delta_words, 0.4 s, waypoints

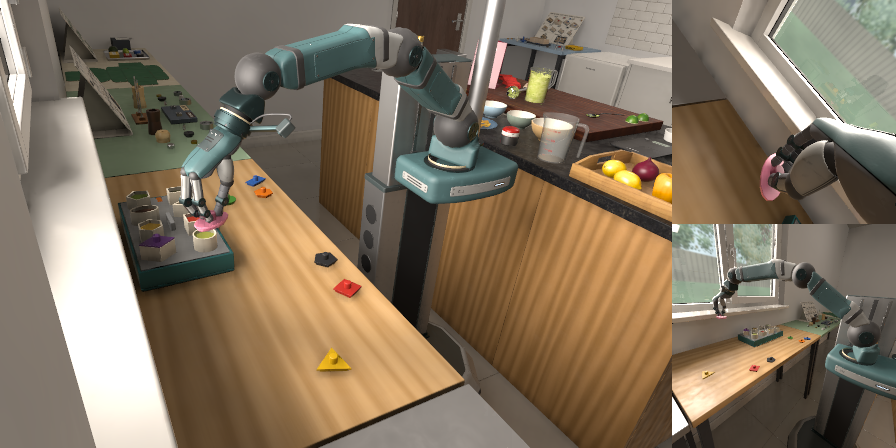R -190 387 726, 0 100 0, -73 0 -69, 8, tips 15 34 124, 24 56 125, 6 57 126. Base. Camera 643, 3 48 88, 100 -5 0

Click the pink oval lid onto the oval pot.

R left 1 away 1 close 8t500508498i499497499m501497499 B443499521
